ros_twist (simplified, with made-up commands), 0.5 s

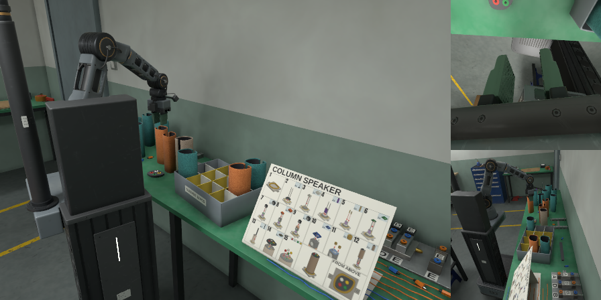R 241 -373 309, 0 0 -100, -91 -42 0, 34. Base. Camera -1072 199 707, 75 -55 -36, -58 -81 2

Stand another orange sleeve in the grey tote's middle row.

twist: {linear: {x: 0.000, y: 0.000, z: 0.000}, angular: {x: 0.00, y: 0.00, z: 0.00}}
gripper: {position: 0.034}
cmd_vel: {linear: {x: 0.273, y: -0.024}, angular: {z: -0.361}}
